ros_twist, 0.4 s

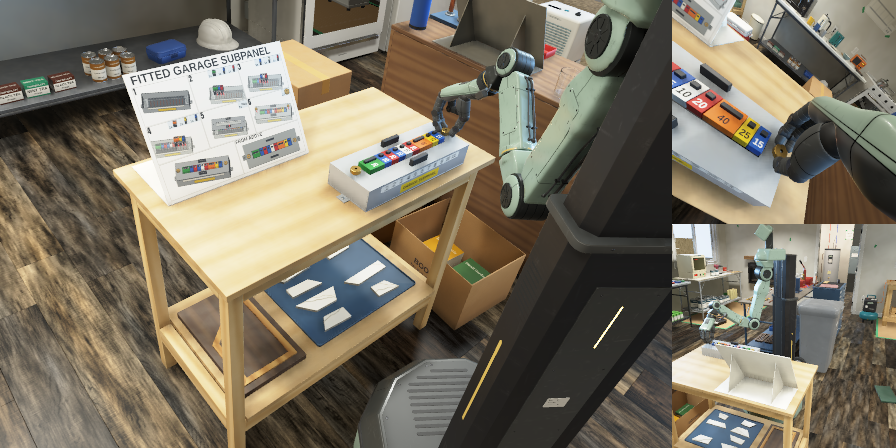R 566 65 87, 0 0 -100, 79 61 0, 17, tips 18 38 148, 31 75 150, 8 74 149, -14 48 77. Base. Camera -681 572 797, 75 -14 -64, -9 -99 10

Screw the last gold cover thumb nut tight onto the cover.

twist: {linear: {x: -0.001, y: 0.001, z: 0.001}, angular: {x: -0.01, y: -0.01, z: -0.51}}
gripper: {position: 0.001}
thumb: {thumb_x: 0.004, thumb_y: 0.022, thumb_z: -0.014}
index: {index_x: -0.002, index_y: -0.010, index_z: -0.005}
middle: {middle_x: -0.001, middle_y: -0.005, middle_z: -0.004}
ring: {ring_x: 0.000, ring_y: 0.000, ring_z: -0.009}
cmd_vel: {linear: {x: 0.000, y: 0.000}, angular: {z: 0.000}}
